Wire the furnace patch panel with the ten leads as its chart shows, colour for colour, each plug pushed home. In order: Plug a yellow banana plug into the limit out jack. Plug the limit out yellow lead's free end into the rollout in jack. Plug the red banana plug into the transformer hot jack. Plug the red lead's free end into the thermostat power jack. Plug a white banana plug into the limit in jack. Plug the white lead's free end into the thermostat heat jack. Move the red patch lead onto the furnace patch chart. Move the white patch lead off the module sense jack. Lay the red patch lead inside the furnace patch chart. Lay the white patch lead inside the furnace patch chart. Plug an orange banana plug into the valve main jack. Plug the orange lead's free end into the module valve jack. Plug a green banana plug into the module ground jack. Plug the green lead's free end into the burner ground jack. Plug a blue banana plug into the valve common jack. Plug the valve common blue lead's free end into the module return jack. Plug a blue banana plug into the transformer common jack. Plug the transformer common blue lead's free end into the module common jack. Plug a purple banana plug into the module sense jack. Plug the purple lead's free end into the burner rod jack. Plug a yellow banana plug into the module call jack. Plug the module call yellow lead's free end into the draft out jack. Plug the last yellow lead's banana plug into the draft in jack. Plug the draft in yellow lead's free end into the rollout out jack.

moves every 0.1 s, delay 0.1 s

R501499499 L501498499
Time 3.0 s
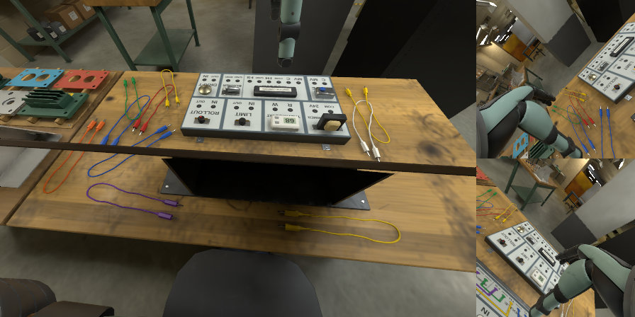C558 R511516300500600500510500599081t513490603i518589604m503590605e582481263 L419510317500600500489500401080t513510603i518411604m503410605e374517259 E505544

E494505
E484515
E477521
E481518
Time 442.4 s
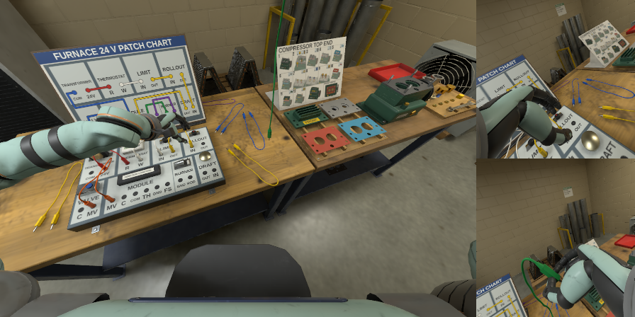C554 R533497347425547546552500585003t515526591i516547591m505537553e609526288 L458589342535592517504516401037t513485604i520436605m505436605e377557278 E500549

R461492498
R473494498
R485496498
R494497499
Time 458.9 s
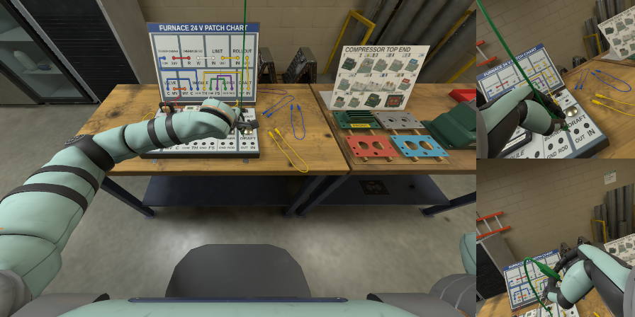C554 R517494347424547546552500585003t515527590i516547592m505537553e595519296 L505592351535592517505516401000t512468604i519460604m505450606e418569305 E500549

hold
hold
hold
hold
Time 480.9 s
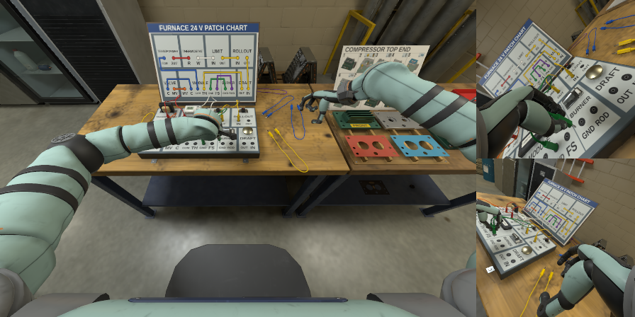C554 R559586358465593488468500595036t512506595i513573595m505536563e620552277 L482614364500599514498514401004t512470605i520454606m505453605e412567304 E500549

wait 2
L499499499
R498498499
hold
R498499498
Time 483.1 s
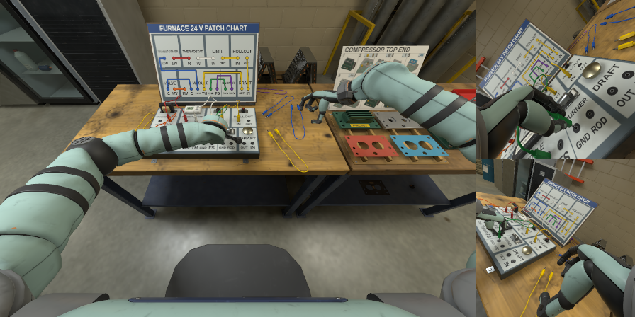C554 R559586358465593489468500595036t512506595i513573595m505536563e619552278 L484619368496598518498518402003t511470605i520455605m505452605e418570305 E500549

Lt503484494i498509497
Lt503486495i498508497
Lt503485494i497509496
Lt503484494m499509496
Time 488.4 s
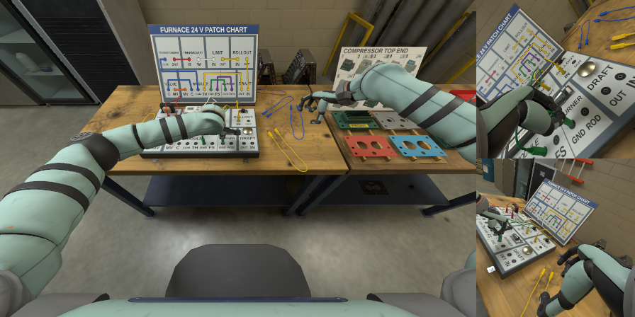C553 R559587359465593489468499595036t512506595i513573595m505536563e619553280 L485620369500600502498502400000t513462601i519461602m504462601e419568308 E500549

Lt501496499i500498501
Lt501495499i500499501m500500501
L497509502
L497503502
L497500502t501497499i500498501m500498501
Lt501508502i502489503m501489503
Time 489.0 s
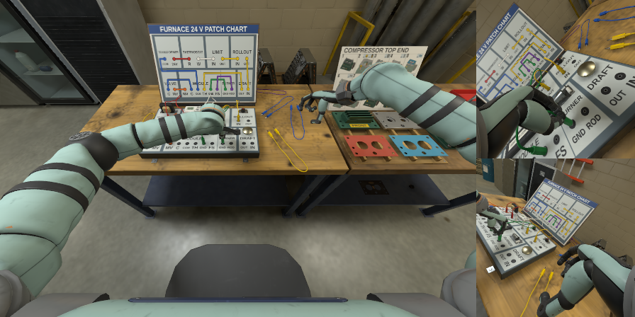C553 R559587359465593489468500595036t512506595i513573595m505536563e619553279 L485619368500600501498501400000t513461601i519460603m504462602e419568307 E500549

L498500501500500500500t500519503i502482503m501480504
Lt500523503i501477503m501476504
Li501475503m501475504
Li501473503m502475503
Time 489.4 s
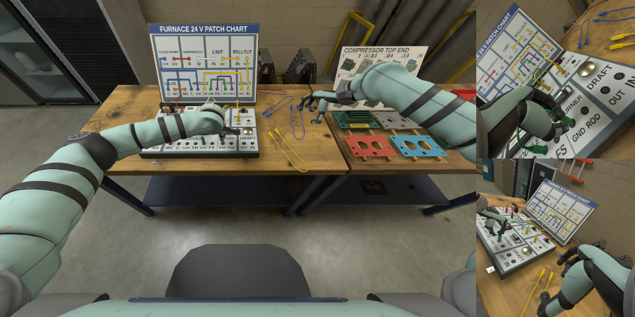C553 R559586358465593489468499595036t512506595i513573595m505536563e619553279 L485619367500600501498501400017t513479604i520450603m505448603e419568307 E500549

Li500488500m501488500
Li500499500m500499500
Li500504500m500505500
Li500504500
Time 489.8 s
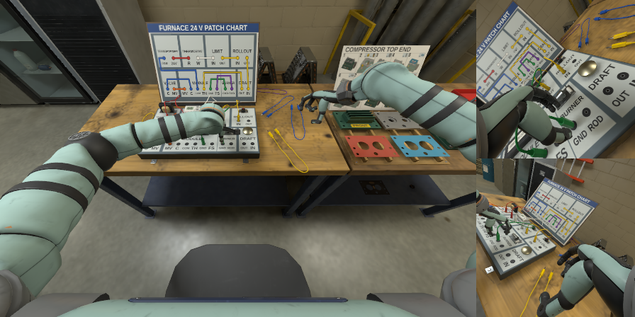C554 R559587358465593488468500595036t512506595i513573595m505536563e619552277 L484620367500600500498500400040t512485604i520433605m506432605e419567306 E500549

Lm500503500
L499500500
hold
hold
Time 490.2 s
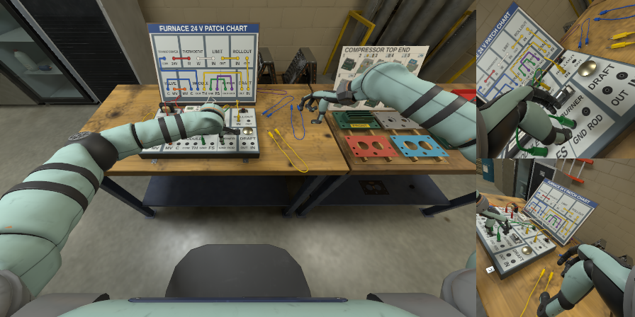C554 R559587358465593489468500595036t512506595i513573595m505536563e620552278 L484620367500600500498500400037t512485604i520436605m506436605e419568306 E500549

hold
L499496498t500495500i500504500m500505500
L498495499
L498495499i500504500m500505500
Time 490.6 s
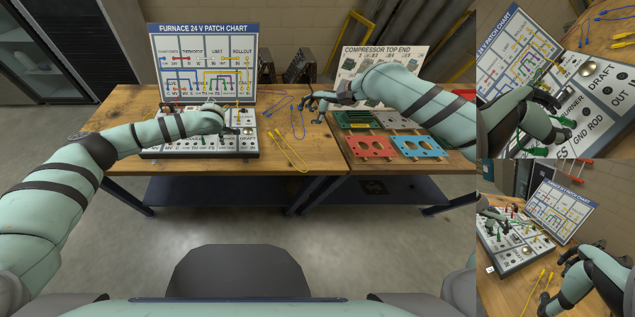C554 R559586358465593489468500595036t512506595i513573595m505536563e620552278 L484619367500600501498501400033t513483605i520438605m506438605e419567306 E500549

L499495499499501500500t500496500i500504500m500503500
Lt500496499i499502500m500502499
L499498499500500500500t501483495i499508498m499508497
Lt500498500i500501500m500501500
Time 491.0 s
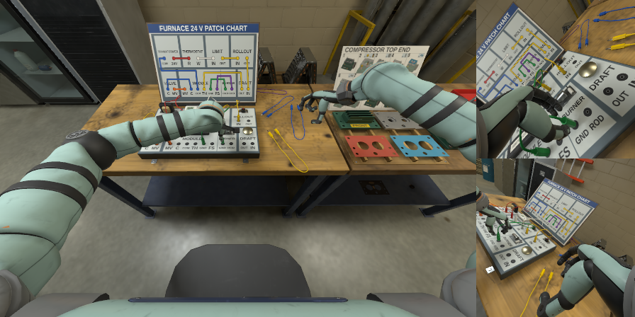C554 R559587358465593489468500595036t512506595i513573595m505536563e620552278 L484618367500600500498500400023t513478604i520442605m506443605e418567306 E500549

Lt501491498i500504499m500504499
Lt500506502i500498501m500499502
Lt500501501i500502501m500503501
Lt500501502m500503501
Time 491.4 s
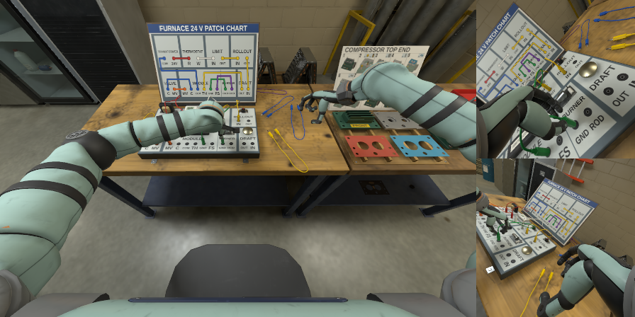C554 R559587358465593489468500595036t512506595i513573595m505536563e620552278 L484618367500600500498500400014t513472603i520445605m505446605e418567306 E500549

Li500504500m500504500
Lt500497500i500505500m500505500
Lt500496500i500505500m500504500
Li500505500
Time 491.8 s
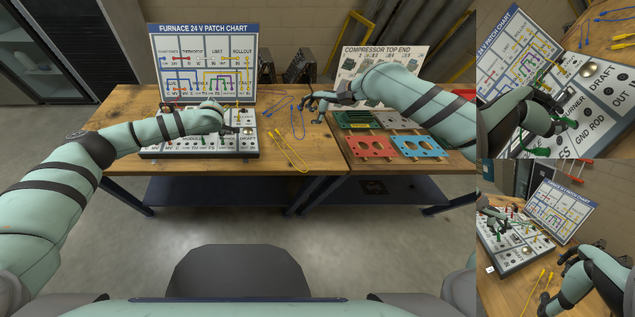C554 R559587358465593489468500595036t512506595i513573595m505536563e620552278 L484618367500600500498500400009t513472605i520449605m505451605e418567306 E500549

Lt501490497i499505498m500504498
Lt502476489i498511495m499511494
L499500499t504470484i497514493m499514492
L499503499t502481491i498509496m499508496
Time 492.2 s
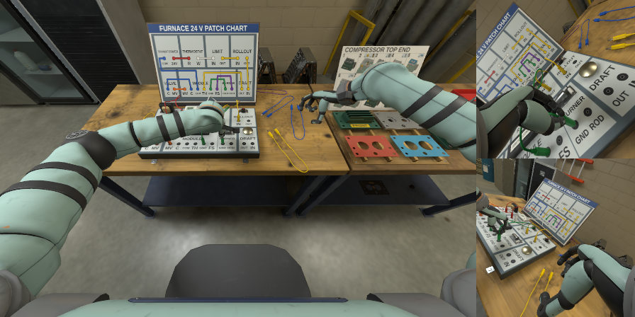C554 R559587358465593489468500595036t512506595i513573595m505536563e620552278 L484618367500600500498500400000t513463602i519454604m505458602e418567306 E500549

L499505499t502487494i499507498m500502500
L498509499t503487493
L497511500t502489495
L497514500t502491496i500503499
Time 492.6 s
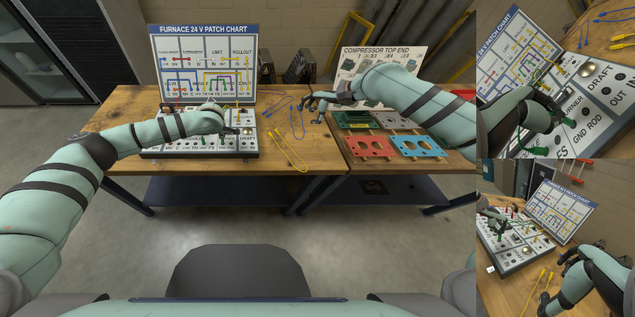C553 R559586358465593489468499595036t512506595i513573595m505536563e619553279 L484619368500600501498501400000t513460601i519457603m504462601e418568307 E500549

L498515500t501494498i500501500m501498501
Lt501496499i500500501m501497502
L497514500t501497499i500499501
Lt501497499i500498501m500496502
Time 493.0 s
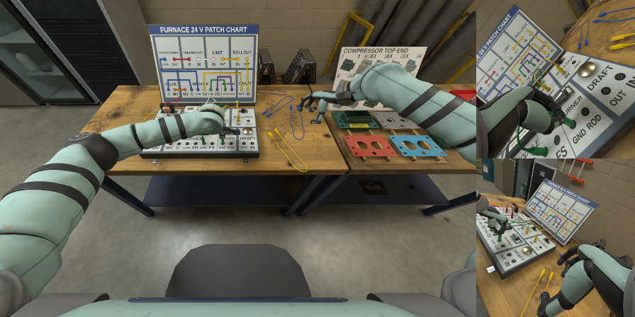C553 R559587359465593489468499595036t512506595i513573595m505536563e619553280 L485619368501600501498501400000t513462602i519458602m505462601e419568308 E500549

Lt500498500i500497502m500495503
Lt501499500
Lt501498500
L497510499
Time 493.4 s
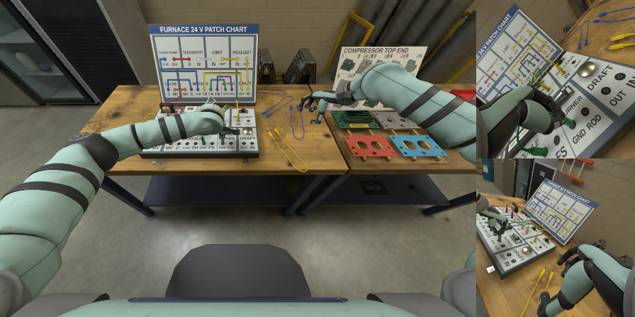C553 R559587359465593489468499595036t512506595i513573595m505536563e619553280 L485619368501600501498501400000t513463603i519459602m504462601e419568308 E500549

L497502499t501499500i501496502
L497499500t501501500i501495502m501493503
Lt500509501i501489502m501486503
Lt500518501i501483502m501483503
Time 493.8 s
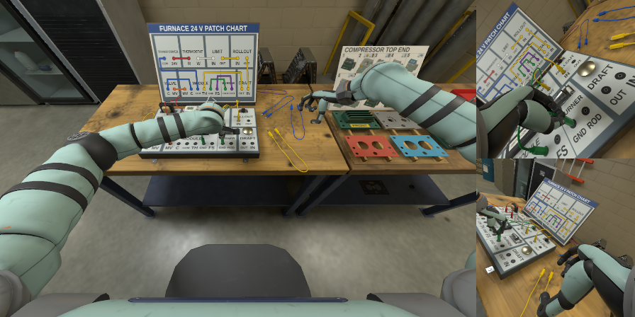C554 R559587358465593488468500595036t512506595i513573595m505536563e619553278 L484619367500600500498500400000t513464603i519458603m505461602e418568306 E500549

Lt500521501i502481502m501479503
Lt500515501i501478503m501477504
Li501477502m501476503
Li499490500m500488501
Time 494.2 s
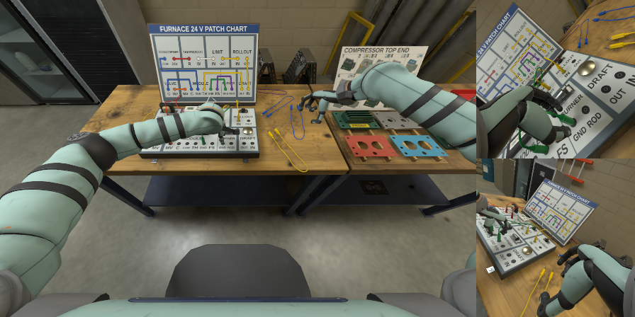C553 R559586358465593489468500595036t512506595i513573595m505536563e619553279 L484619367500600500498500400031t513483604i521438605m505440605e418568307 E500549

Li499500500m500499500
Li500504500m500504500
hold
Li500502500
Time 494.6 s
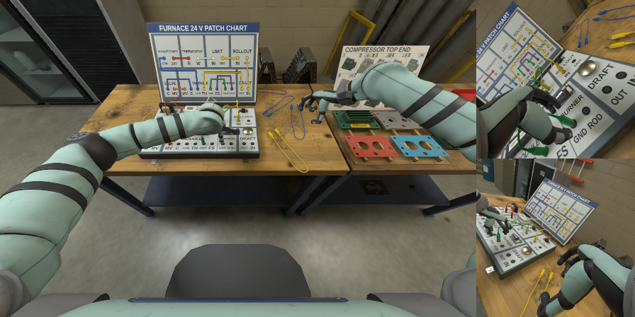C554 R559586358465593489468500595036t512506595i513573595m505536563e620552277 L484619367500600500498500400037t513485605i520435605m506435605e418568306 E500549

hold
hold
hold
L500497499t500497500i500502500m500502500
